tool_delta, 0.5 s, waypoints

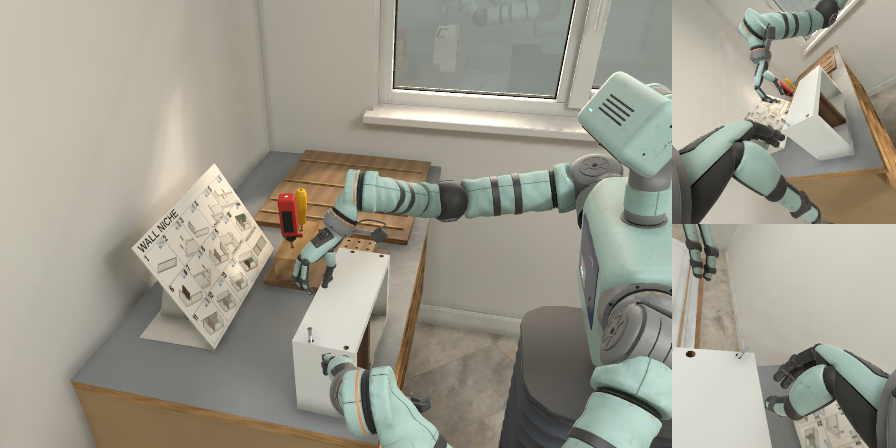R -49 657 844, -3 100 -3, -91 -4 -42, 20, tips 13 23 105, 20 55 106, 5 55 105. L -3 678 592, -9 97 24, 34 26 -90, 81, tips 12 10 103, 20 -89 104, 5 -90 106. Base. Camera 912, -1 52 85, 100 2 0

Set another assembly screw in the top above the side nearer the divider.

R339401494502499521499t500500500m500499500 L500500500500500500500t500500500i500500500m500501500 B500500500
